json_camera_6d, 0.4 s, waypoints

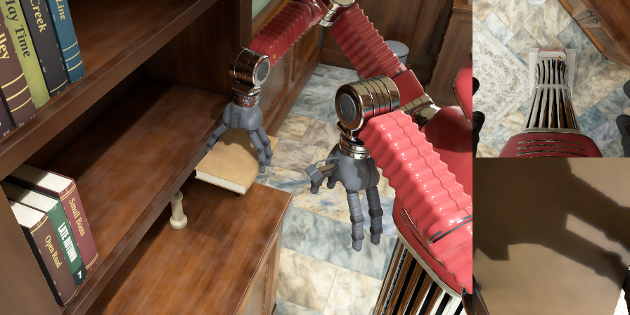R 5 -5 1132, -10 84 54, 90 31 -31, 126, tips 18 -75 145, 18 73 146, -18 72 146, -18 -74 145. L 197 99 830, 0 77 64, -37 -60 71, 126, tips 18 74 147, 18 -74 147, -18 -74 147, -18 74 147. Camera 2043, 0 -76 -65
{"right": {"position": [0.005, -0.005, 1.132], "rotation": [0.425, -0.453, 0.784, 0.900, 0.308, -0.309], "gripper": 0.126, "thumb": [0.018, -0.075, 0.145], "index": [0.018, 0.073, 0.146], "middle": [-0.018, 0.072, 0.146], "ring": [-0.018, -0.074, 0.145]}, "left": {"position": [0.197, 0.099, 0.830], "rotation": [-0.929, 0.239, -0.282, -0.369, -0.595, 0.714], "gripper": 0.126, "thumb": [0.018, 0.074, 0.147], "index": [0.018, -0.074, 0.147], "middle": [-0.018, -0.074, 0.147], "ring": [-0.018, 0.074, 0.147]}}

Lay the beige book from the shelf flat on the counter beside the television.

{"right": {"position": [0.006, 0.072, 1.199], "rotation": [0.423, -0.452, 0.785, 0.900, 0.307, -0.309], "gripper": 0.116, "thumb": [0.018, -0.043, 0.151], "index": [0.018, 0.023, 0.151], "middle": [-0.018, 0.021, 0.150], "ring": [-0.018, -0.021, 0.150]}, "left": {"position": [0.197, 0.176, 0.897], "rotation": [-0.929, 0.238, -0.282, -0.369, -0.596, 0.713], "gripper": 0.126, "thumb": [0.018, 0.074, 0.147], "index": [0.018, -0.074, 0.147], "middle": [-0.018, -0.074, 0.147], "ring": [-0.018, 0.074, 0.147]}}
